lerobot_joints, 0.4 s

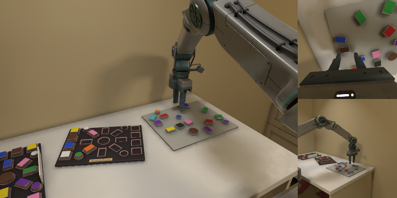R joints 4 61 -20 67 22 56 68, 690 -155 48, 0 2 -100, -100 8 0, 43. Torso joints 538. Base. Camera 31 319 469, 80 -40 -45, -45 -89 -1
{"j1.pos": 3.6, "j2.pos": 61.0, "j3.pos": -20.2, "j4.pos": 67.1, "j5.pos": 22.5, "j6.pos": 56.1, "j7.pos": 67.9, "grip.pos": 39, "t1.pos": 537.8, "forward.pos": 0.0, "left.pos": 0.0, "turn_left.pos": 0.0}

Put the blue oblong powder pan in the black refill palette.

{"j1.pos": 8.0, "j2.pos": 66.3, "j3.pos": -22.0, "j4.pos": 57.9, "j5.pos": 24.1, "j6.pos": 60.1, "j7.pos": 73.8, "grip.pos": 39, "t1.pos": 537.8, "forward.pos": 0.0, "left.pos": 0.0, "turn_left.pos": 0.0}
